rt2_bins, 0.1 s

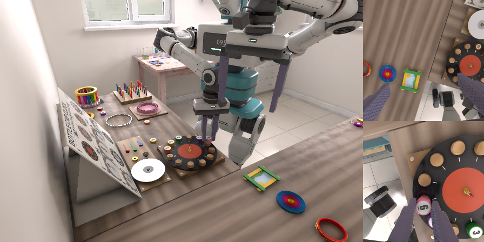R 401 124 59, 0 0 -100, 73 -68 0, 29. L 520 300 317, 0 0 -100, 9 -100 0, 128. Base. Camera 1020 494 537, -67 -56 -49, -64 77 1

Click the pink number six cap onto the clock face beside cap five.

0 128 128 126 128 128 128 220 128 128 128 128 128 128 0 128 128 128
